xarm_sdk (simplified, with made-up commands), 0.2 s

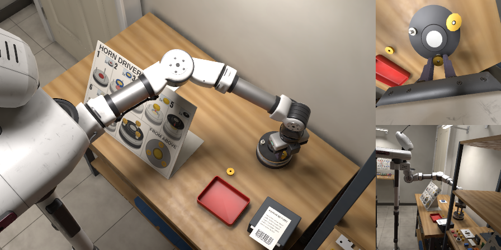R 752 -383 893, 0 1 -100, 90 -43 0, 24. Base. Camera 62 -655 2195, 36 37 -85, 70 -72 -1
arm.set_servo_cartesian([752.3, -382.8, 893.2, -179.8, -0.3, 64.3])
arm.set_gripper_position(182)
base.move(0.0, 0.0, 0.0)

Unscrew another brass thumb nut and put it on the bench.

arm.set_servo_cartesian([753.3, -382.2, 893.1, -180.3, -0.3, 65.4])
arm.set_gripper_position(159)
